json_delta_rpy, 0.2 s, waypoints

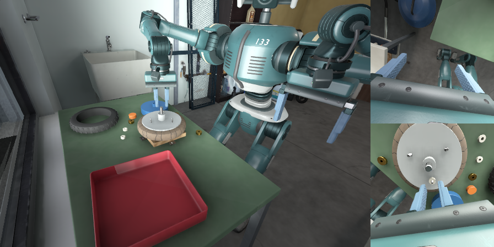R 422 -136 109, -1 0 -100, 86 -51 0, 26. L 328 320 195, -2 1 -100, -1 -100 -1, 110. Base. Camera 781 415 412, -57 -64 -52, -76 65 3

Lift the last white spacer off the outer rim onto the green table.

{"right": {"position": {"x": 0.0, "y": 0.0, "z": -12.0}, "rotation": {"roll": 0.0, "pitch": -0.1, "yaw": 0.2}}, "left": {"position": {"x": 0.1, "y": 0.1, "z": -0.1}}, "base": {"forward": -0.2, "left": -0.2, "turn_left": 0.0}}
